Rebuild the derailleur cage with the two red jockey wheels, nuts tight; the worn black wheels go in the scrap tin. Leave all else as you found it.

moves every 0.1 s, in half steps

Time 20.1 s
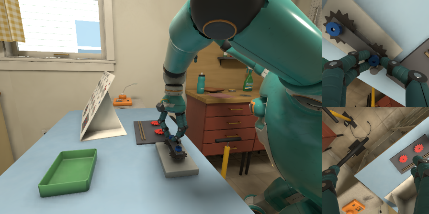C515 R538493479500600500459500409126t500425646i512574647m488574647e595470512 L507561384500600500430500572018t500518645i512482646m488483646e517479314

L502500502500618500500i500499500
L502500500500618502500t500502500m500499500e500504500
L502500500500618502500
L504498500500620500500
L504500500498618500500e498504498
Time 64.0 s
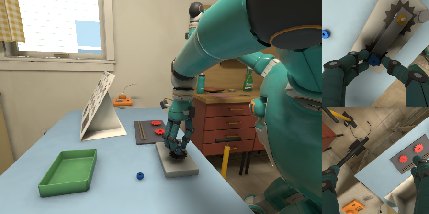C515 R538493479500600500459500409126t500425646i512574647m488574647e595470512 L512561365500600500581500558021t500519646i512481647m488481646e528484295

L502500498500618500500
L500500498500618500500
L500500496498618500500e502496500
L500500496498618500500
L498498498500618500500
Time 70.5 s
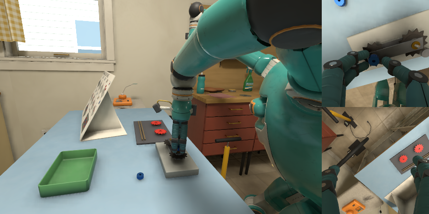C515 R538493479500600500459500409126t500425646i512574647m488574647e595470512 L511561365501600500527500596022t500520646i512481647m488481647e528484295

L502500498498618500500
L502500498500620500500e502498500
L502500498500618500500
L502500498500618500500
L502502498498618500500
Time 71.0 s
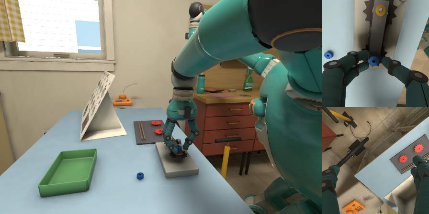C515 R538493479500600500459500409126t500425646i512574647m488574647e595470512 L512561364500600500599500517022t500520646i512481647m488481647e528484294

L500500496498618500500e502498498
L498500496500618500500
L498500498500618500500
L498500498498618500500
L498500498498610500500e500498500
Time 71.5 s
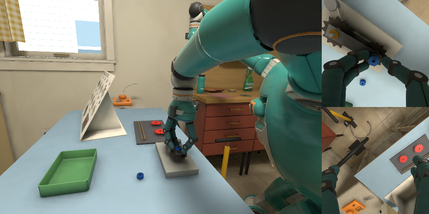C515 R538493479500600500459500409126t500425646i512574647m488574647e595470512 L511561364500600499559499419022t500520646i512481647m488481647e528485294

L500500500500568500500
L500500500500524500500
L500500500
hold
Lt500495500i500505500m500504500
Li500506500m500505500
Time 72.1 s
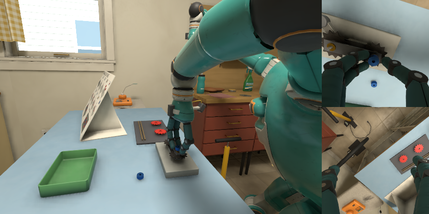C515 R538493479500600500459500409126t500425646i512574647m488574647e595470512 L511561364500600499542500409020t500519646i512482647m488482647e528484294

Lt500495500i500506500m500505500
Lt500495500i500506500m500505500
Lt500495500i500501499m500505500
Lt500498499i500503498m500502499
L500500498500494500500t500493497i500507497m500505498
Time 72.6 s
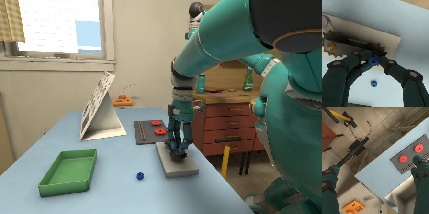C515 R538493479500600500459500409126t500425646i512574647m488574647e595470512 L511561364500600499542500409011t500514646i512486647m488486647e528484294

L500500500500472500500t500491496i500510497m500507497
L500500500500444500500i500509497
L502500500502414500500t500491496i500509497m500507497
L502500502502394500500
L500500502500384500500t500490496i500509497m500508497e498494504
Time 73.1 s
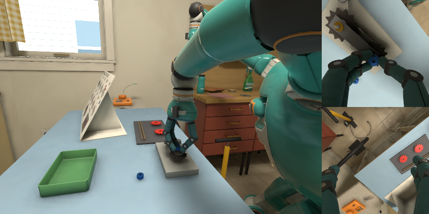C515 R538493479500600500459500409126t500425646i512574647m488574647e595470512 L512561364500600500586500450008t500513645i512487647m488487646e528485294

L500500502500382500500t500489495i500510496m500509497
L500498502502380500500t500488495i500511496
L500500502502380500500
L498500502502382500500m500509496e500492504
L498500502500384500500
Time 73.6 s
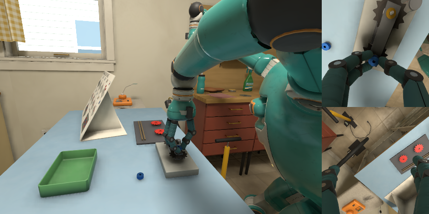C515 R538493479500600500459500409126t500425646i512574647m488574647e595470512 L512561365500600500583500556008t500513645i512488647m488488646e528484294

L498500502500382500500
L498500500502380500500
L498500500502382500500
L496498500500382500500e498496504
L496498500500382500500
